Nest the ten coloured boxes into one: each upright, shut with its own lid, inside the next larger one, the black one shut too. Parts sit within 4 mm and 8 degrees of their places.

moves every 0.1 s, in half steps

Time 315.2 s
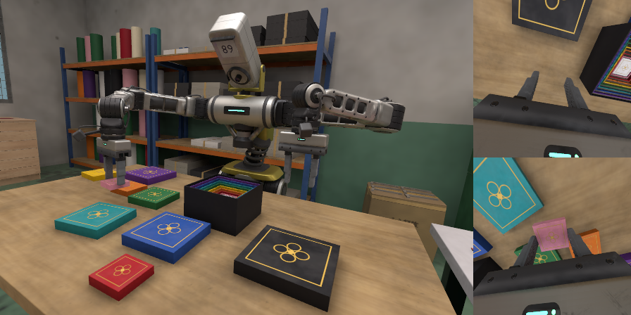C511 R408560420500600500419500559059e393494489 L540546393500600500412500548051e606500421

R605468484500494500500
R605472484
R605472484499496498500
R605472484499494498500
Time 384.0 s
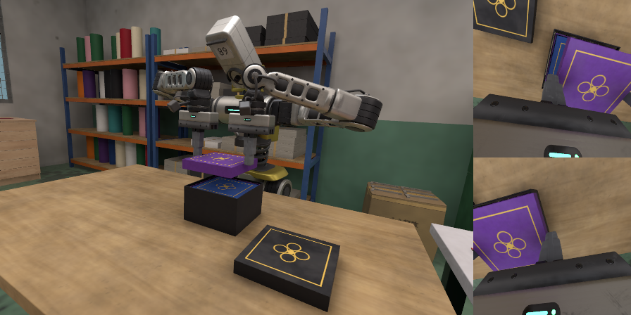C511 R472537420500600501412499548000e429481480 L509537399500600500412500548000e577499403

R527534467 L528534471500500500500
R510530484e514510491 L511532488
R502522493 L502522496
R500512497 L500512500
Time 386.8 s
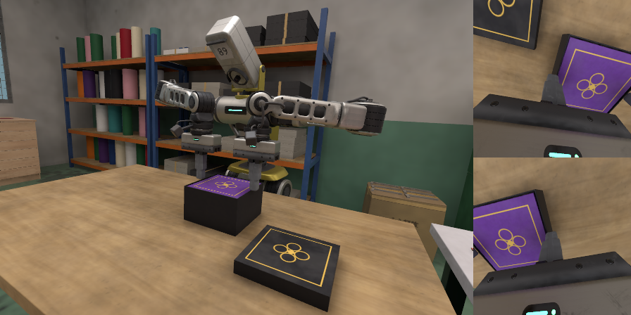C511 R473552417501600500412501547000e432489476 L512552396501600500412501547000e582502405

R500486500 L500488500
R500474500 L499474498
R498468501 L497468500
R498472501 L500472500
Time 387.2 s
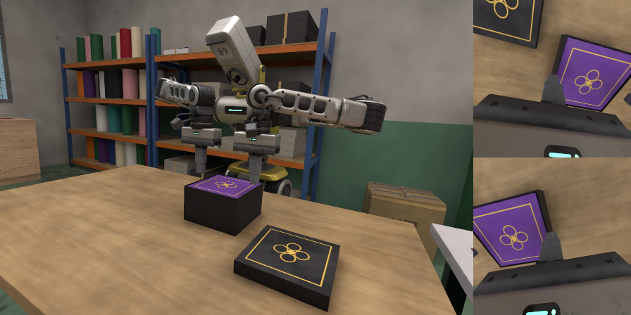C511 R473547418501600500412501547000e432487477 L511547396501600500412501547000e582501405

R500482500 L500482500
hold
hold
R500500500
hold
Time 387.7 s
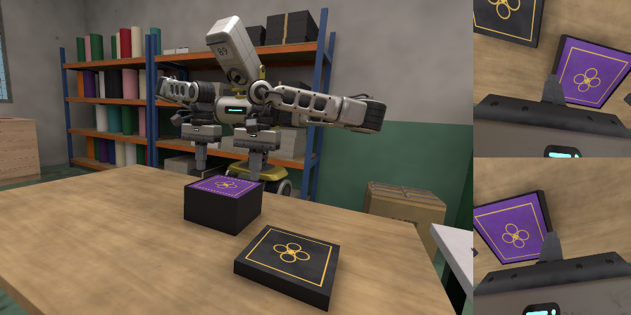C511 R473546418501600500412501547000e432485477 L511545396501600500412501547000e582501405

B494500498
B484500494
B471500489
R503498503500500500500 B460501485
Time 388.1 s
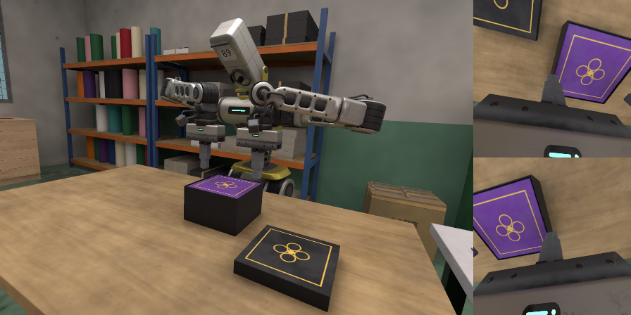C511 R475546423501600500412501548000e435485483 L513546401501600500412501548000e584501408

B450501482
B443501479
B438501477
B435501475
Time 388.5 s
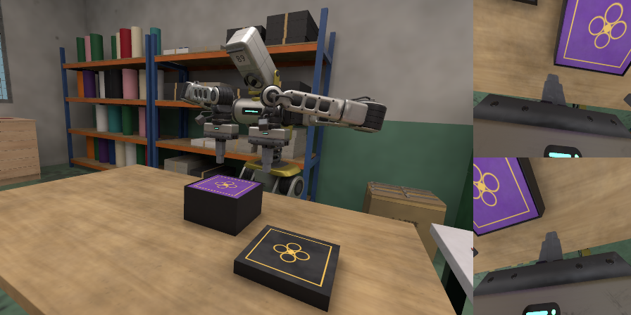C511 R487546446501600500416501554000e449486506 L523546422501600500416501554000e593501422

R500500500 L500500500 B434502475
B436502476
B440501477
B446501479
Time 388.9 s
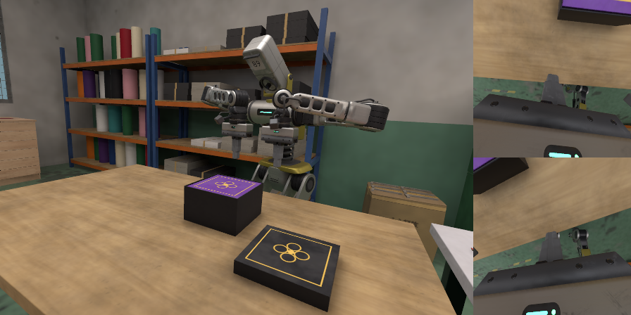C511 R501546469501600500420501560000e467486531 L535545441501600500420501560000e604501437

B453501482
B463501486
B474500490
B485500494
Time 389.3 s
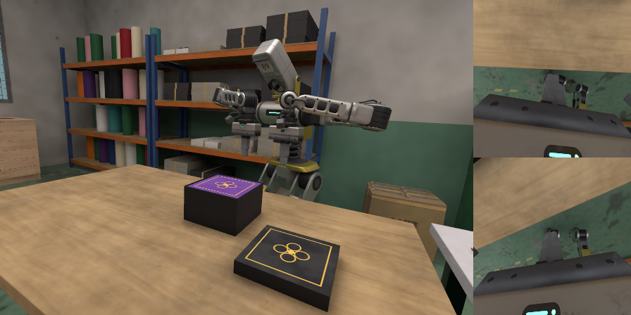C511 R508545480501600500422501563000e479486546 L541545451501600500422501563000e612501446

B495500500
B500500508
B501500517
B500500526
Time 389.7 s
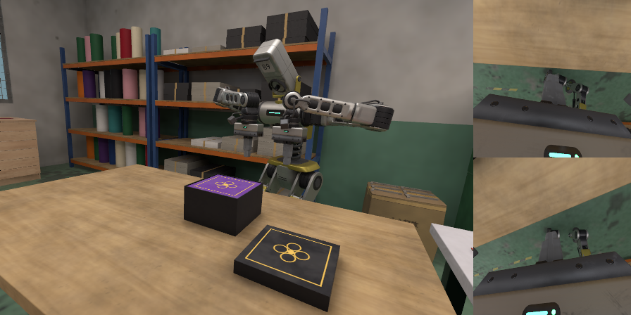C511 R511546478501600500421501561000e480486545 L545546451501600500421501561000e615501447

R503500500 L503500500 B500500535
B500500543
R501500499 B500500551
B499500558
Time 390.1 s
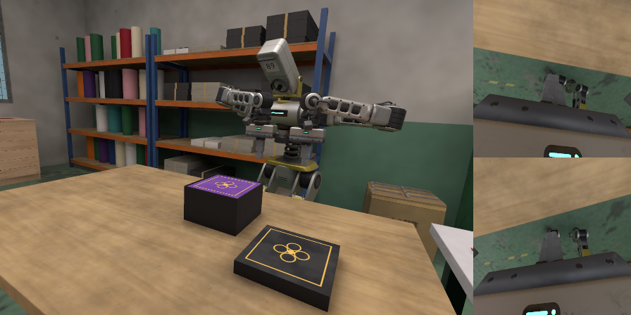C511 R524546471501600500413501549000e484486534 L562546449501600500413501549000e630501454

L503500500 B499500565
B500500570
B500500575
R502500499 B500500578
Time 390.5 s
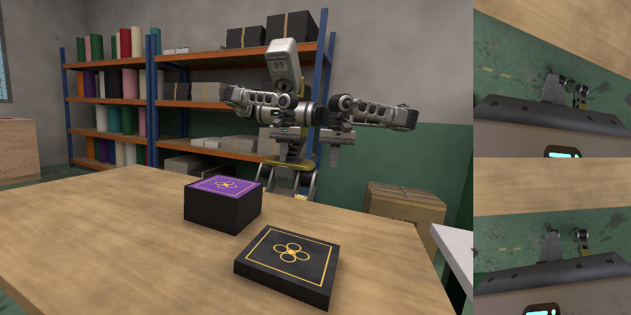C511 R547546464501600500404501530000e494486517 L588546451501600500404501530000e653501470

B500500581
B500500582
B500500582
B500500581
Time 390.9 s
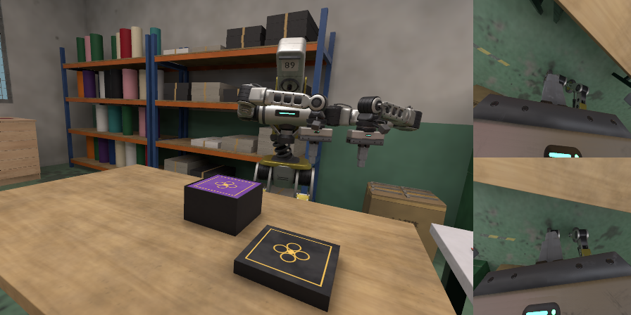C511 R573546462501600501400501505000e509486501 L617546459501600501400501505000e675501493

B500500580
B500500577
B500500573
B500500567
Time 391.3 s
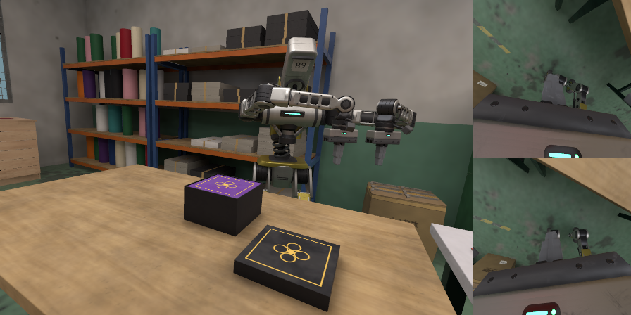C511 R597546466500600501402501483000e526486489 L640546473501600501402501483000e689501520

R498500500 B500500561
B500500555
B500500548
B500500540
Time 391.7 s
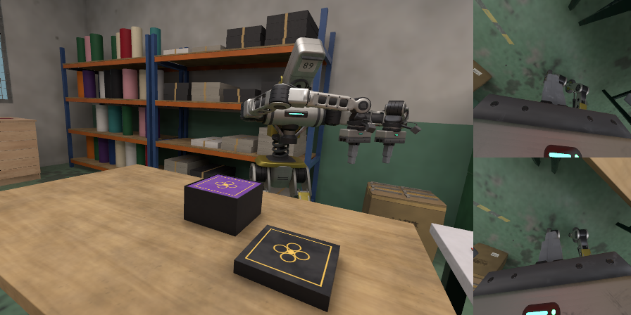C511 R613546472500600501405501467000e540486483 L655546486501600501405501467000e696501541

L498500500 B500500531
R498500500 B500500522
L498500498 B500500512
R498500498 B502500502
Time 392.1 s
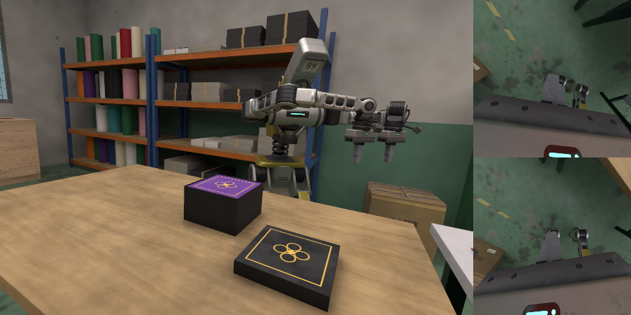C511 R618546475500600501407501462000e546486481 L659546490501600501407501462000e698501550

B508500491
B518499478
R498502498 L499500496 B530499466
B540499454
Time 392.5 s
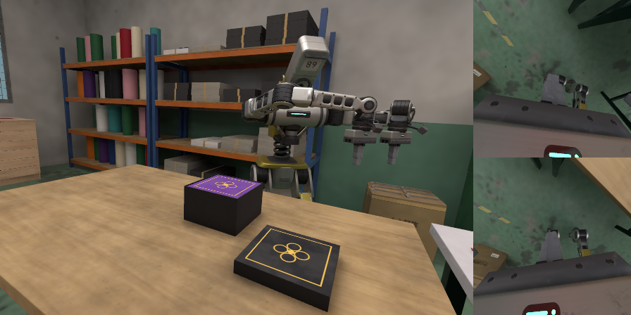C511 R612545462501600500405501469000e542486476 L654545474501600501405501469000e697501535

B549498444
R498500498 B556497436
L498500498 B561496429
B564495425
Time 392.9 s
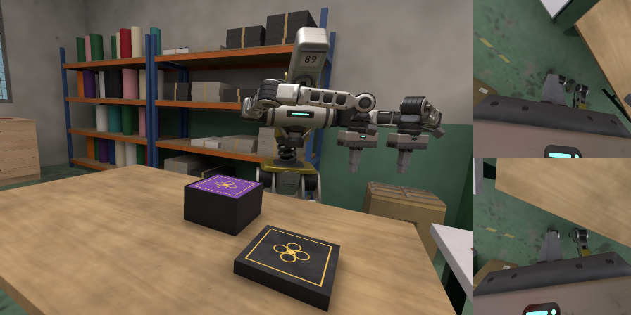C511 R595546435501600500401501486000e527485459 L639546440501600501401501486000e690501488

L498500500 B566495423
L498500500 B566495423
B564495425
B560496430
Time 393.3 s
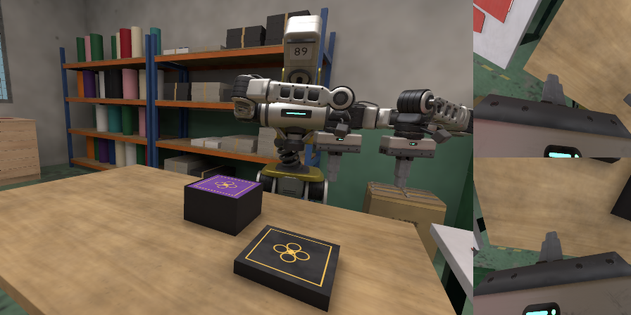C511 R561546401501600501401501511000e504485443 L604546395501600501401501511000e670501434

B555497436
B547498445
B538498455
B528499466
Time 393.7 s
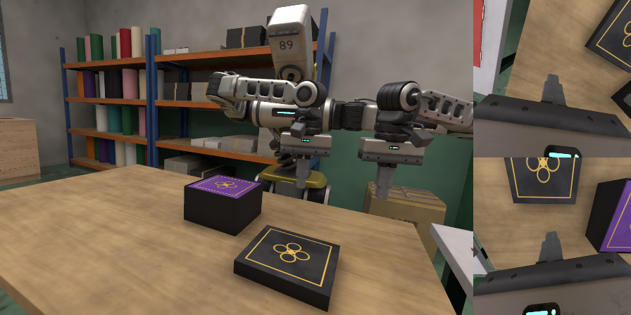C511 R537546385501600500404501527000e486486435 L579546372501600501404501527000e648501398

L504498503 B518500479
R503500501 B508500491
R505498502
R503498501
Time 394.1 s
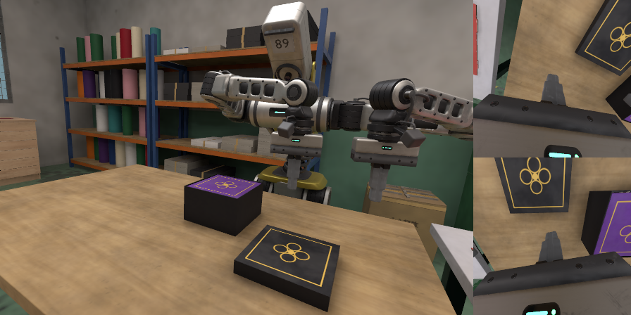C511 R533545383501600500404501529000e481486433 L575545369501600500404501529000e642501390

L500500500
hold
hold
hold
R491504496500502500500 L493504492500502500500
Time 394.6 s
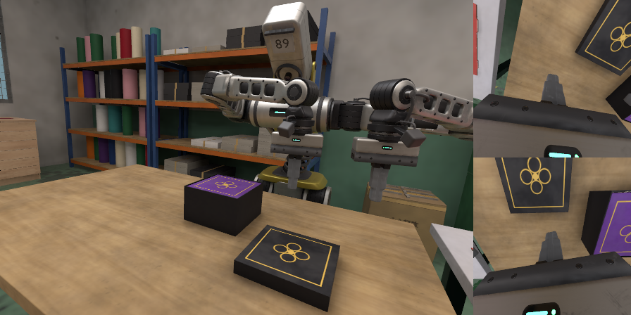C511 R533545383501600500404501529000e482486433 L575546369501600500404501529000e642501391

R480512488500504500500 L482510480500504500500
R462522477500508500500 L466522464500508500500
R446530468500512500500 L454530450500512500500
R432540460500514500500 L443538438498514501500
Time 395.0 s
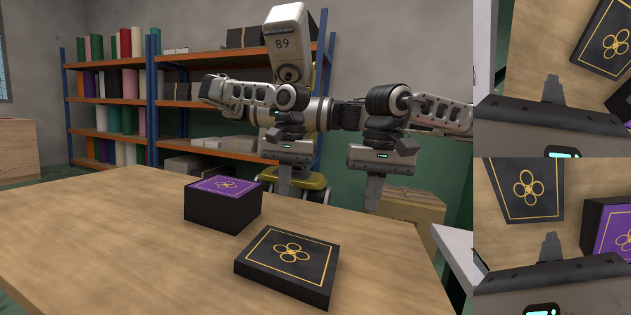C511 R526550378501600500406501535000e479488433 L568550362501600500406501535000e635503386

R426546456498516501500 L436540430498514501500
R428544457498516501500 L437542432498514501500
R439540463500514500500 L443540438498514501500
R455532472500510500500 L457536451498512501500
